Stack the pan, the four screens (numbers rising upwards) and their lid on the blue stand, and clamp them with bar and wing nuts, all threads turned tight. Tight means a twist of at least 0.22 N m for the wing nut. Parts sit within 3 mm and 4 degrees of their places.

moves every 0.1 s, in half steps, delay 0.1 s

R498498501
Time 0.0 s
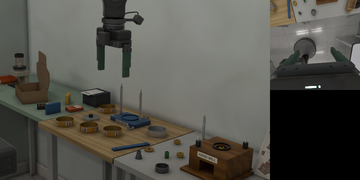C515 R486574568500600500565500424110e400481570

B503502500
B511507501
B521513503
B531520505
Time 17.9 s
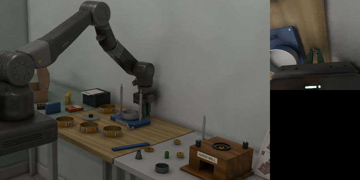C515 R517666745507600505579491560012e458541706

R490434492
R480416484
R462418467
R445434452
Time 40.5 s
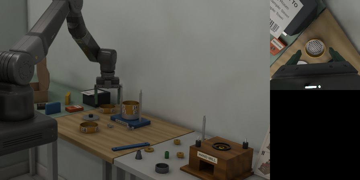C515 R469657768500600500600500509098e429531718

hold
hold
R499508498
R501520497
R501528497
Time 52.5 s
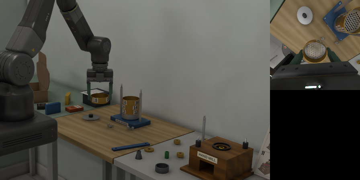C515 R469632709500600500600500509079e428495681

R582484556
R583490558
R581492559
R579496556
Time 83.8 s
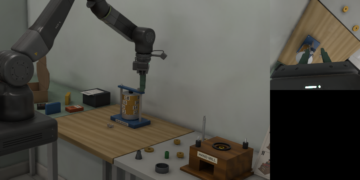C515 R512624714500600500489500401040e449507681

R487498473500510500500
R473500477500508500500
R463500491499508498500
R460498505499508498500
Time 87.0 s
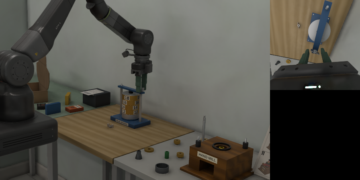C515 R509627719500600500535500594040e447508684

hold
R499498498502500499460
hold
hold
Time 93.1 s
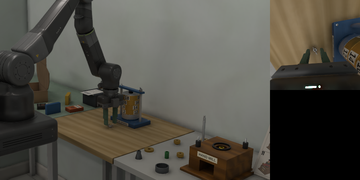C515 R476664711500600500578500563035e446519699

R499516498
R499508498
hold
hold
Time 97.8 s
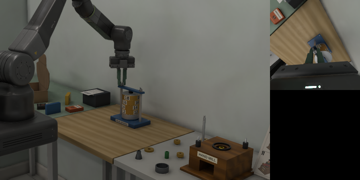C515 R487626743500600500600500502012e434508695

R499500498502610499500
R498500497500608500500
R498500497500602500528
R498500497500564500500
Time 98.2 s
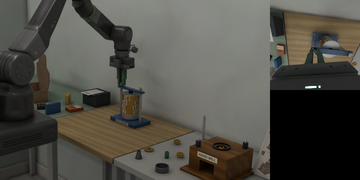C515 R487626743500600500569500427012e434508695

hold
hold
hold
hold
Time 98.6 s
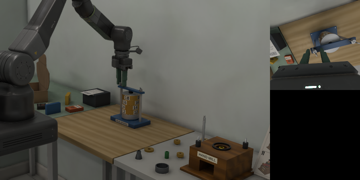C515 R487627743500600500554500416040e434508695

hold
hold
R502490496
R507482493500502500500
R521484491500506500500
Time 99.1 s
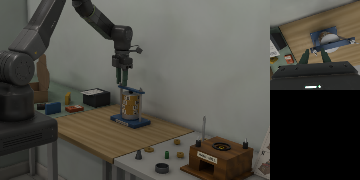C515 R487625742500600500554500416040e434507694

R532494491500508500500
R532500486500510500500
R522500479500510500500
R505498471502510499500
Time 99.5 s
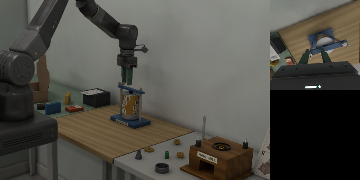C515 R494624740500600500548500412040e438508693

R491498465502510499500
R476498470500510500500
R465500480498510501500
R460500493500510500500
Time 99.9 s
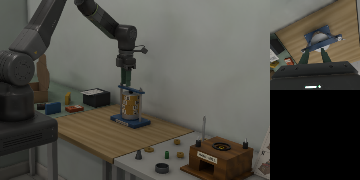C515 R490624734500600500541500409040e435504689

R463498505500510500500
R476498518500510500500
R491500527500510500500
R509500528500510500500
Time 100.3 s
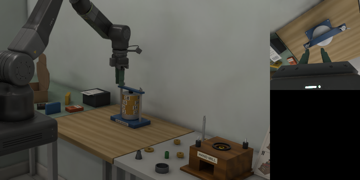C515 R485624737501600500533500406040e433504691

R521500522501510502500
R531498511501510502500
R535498499500510500500
R528498484500510500500
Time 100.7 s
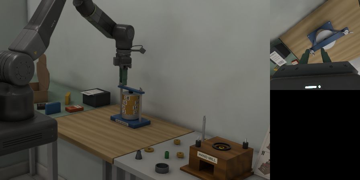C515 R490624740500600500526500403040e436507693

R514498474502510499500
R498498471501510497500
R483498470499510498500
R469498477500510500500
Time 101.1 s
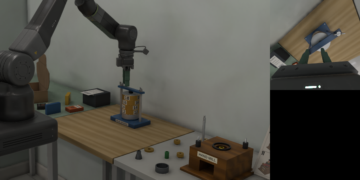C515 R491624735500600500518500402040e436505690

R461500487500510500500
R458498498498510501500
R467496515500510500500
R483500525501510502500
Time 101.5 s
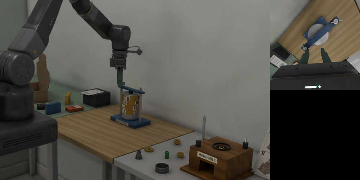C515 R483624735501600500510500400040e432503690

R499500527501510502500
R515500523500508500500
R525500517500508500500
R518502517500506500500
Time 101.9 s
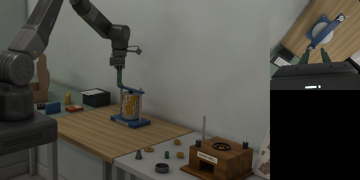C515 R486625740500600500503500400040e433506693

R508504519
R500506512
R499508503500492500500
R499504498500456500500
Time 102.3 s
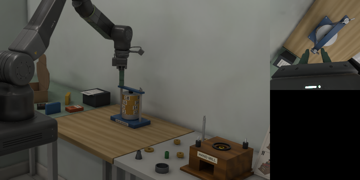C515 R487626743500600500504500400040e434508695

R498500497500418500500
R498498497500402500500
R499498498500398500500
R499498498500398500500
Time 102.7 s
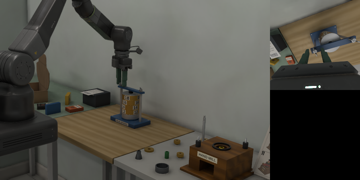C515 R487626743500600500567500426040e434508695

R499500498500398500500
R499500498500398500500
R499498498500398500500
R499498498500398500500
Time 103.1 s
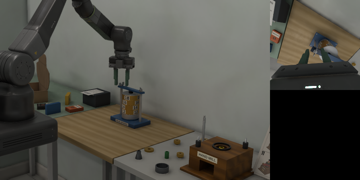C515 R487627743500600500600500495040e434508695

R499498498500398500500
R499498498500396500500
R501498497500396500500
R501498497500398500500
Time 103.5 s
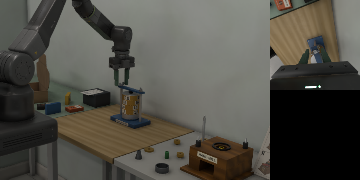C515 R487626743500600500574500567040e434508695

R499498498500398500500
R499500498500398500500
R499500498500406500500
R499498498500442500500
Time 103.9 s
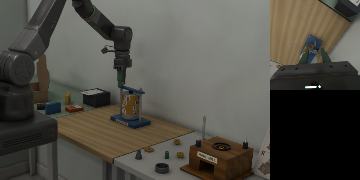C515 R487627743500600500508500600040e434508695

R499498498500480500500
hold
R500498500500500500460
hold
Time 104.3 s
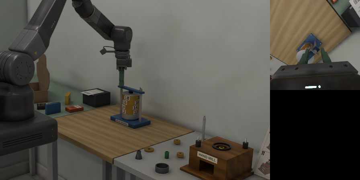C515 R487626743500600500498500600040e434508695

hold
hold
hold
hold
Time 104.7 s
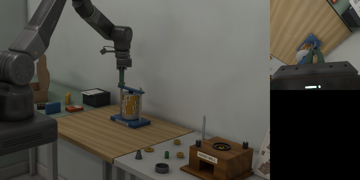C515 R487626743500600499498501600012e434508695

hold
hold
R499498498502546499500
R499498498502594499500
R499498498500608500500
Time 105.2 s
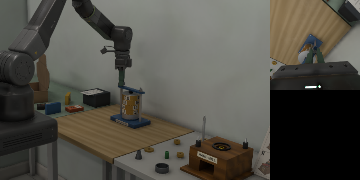C515 R487626743500600500533500594012e434508695

R499498498500608500500
R499498498500610500500
R499498498500602500500
R499498498500562500500
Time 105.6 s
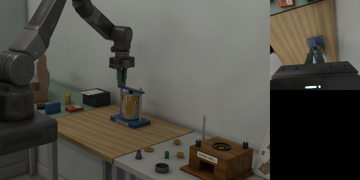C515 R487627743500600500591500542012e434508695

R499498498500522500500
hold
hold
R499498498500532500500
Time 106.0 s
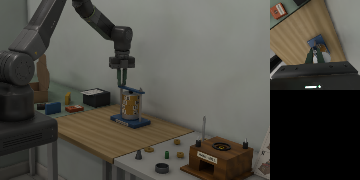C515 R487627743500600500594500533012e434508695

R499498498500560500500
R499498498500544500500
hold
R499498498500506500500
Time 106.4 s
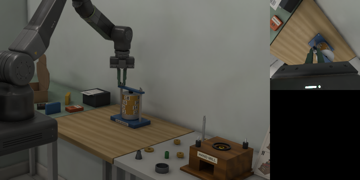C515 R487627743500600500600500506012e434508695

hold
hold
R499498498500512500500
R499498498500520500500
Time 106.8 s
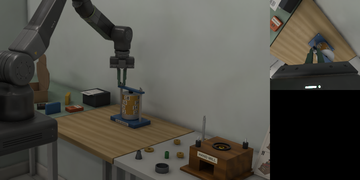C515 R487627743500600500600500503012e434508695

R499498498500516500500
hold
hold
R499498498500504500528
hold
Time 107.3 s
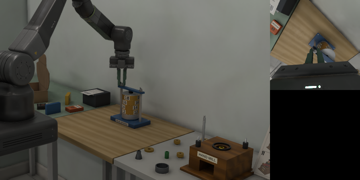C515 R487627743500600500600500497012e434508695

hold
hold
hold
hold
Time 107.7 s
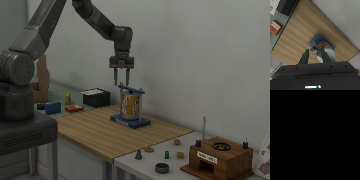C515 R487626743500600500600500496040e434508695

R499500498
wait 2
R499498498
hold
R499496498
R499486498
R499474498
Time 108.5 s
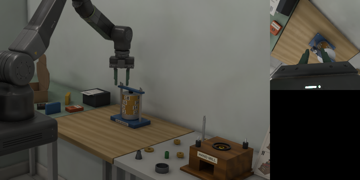C515 R487626743500600500600500495040e434508694

R497454495
R492438491502500499540
R480434480502500499540
R465440468500500500540
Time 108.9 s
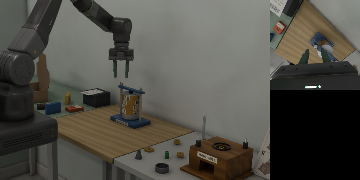C515 R485614741500600500600500495040e430501688

R456454457498500501540
R452468455500500500540
R463478465500500500538
R475486476
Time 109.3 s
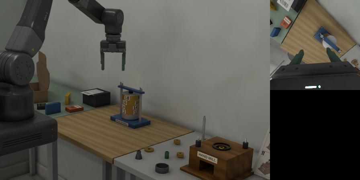C515 R475606732501600500600499495080e422493679

hold
R497498495
hold
hold
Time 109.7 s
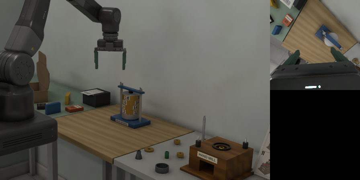C515 R474605731500600500600500495110e421492678

hold
hold
hold
hold
